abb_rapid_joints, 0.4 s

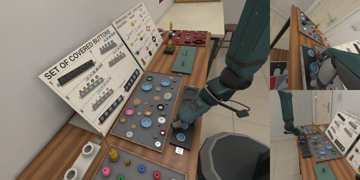R joints -50 53 128 -44 -16, 351 351 11, 20 -2 -98, 46 88 8, 16, tips 17 24 106, 17 67 107, 6 43 66. Torso joints 725. Camera 253 643 474, 55 -49 -68, -74 -67 -12
MoveAbsJ [-49.7,52.9,128.1,-44.0,-15.9], vmax, fine, tool0;
g_MoveTo 16.0;
Set_thumb [17.0,24.4,106.3];
Set_index [17.2,67.4,107.2];
Set_middle [6.2,43.4,66.4];
Set_torso [725.5];

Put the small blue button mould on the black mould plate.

MoveAbsJ [-49.7,53.0,128.0,-44.0,-15.9], vmax, fine, tool0;
g_MoveTo 18.0;
Set_thumb [17.1,21.9,106.9];
Set_index [17.2,69.4,107.3];
Set_middle [6.1,42.8,66.3];
